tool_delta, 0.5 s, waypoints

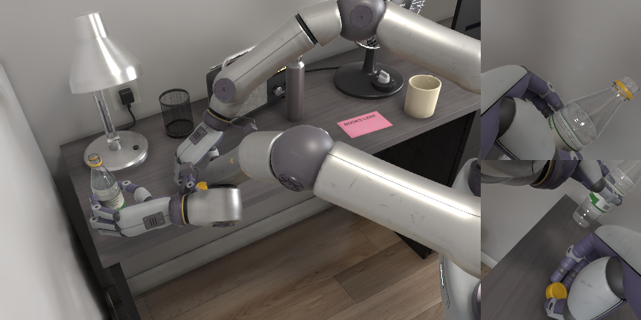R -137 729 785, 0 100 0, -86 0 -51, 20, tips 17 33 137, 24 69 138, 6 70 138, -13 64 134. L -322 647 678, -77 7 63, 63 0 78, 45, tips 17 -16 137, 25 -77 138, 6 -77 137, -14 -77 134. Camera 745, -4 64 77, 100 7 0

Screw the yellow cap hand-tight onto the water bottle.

R501498494500500498485t502520493i499490496m500492497r500500500 L513502498499501500485t500480497i499512497m500506498r500503499
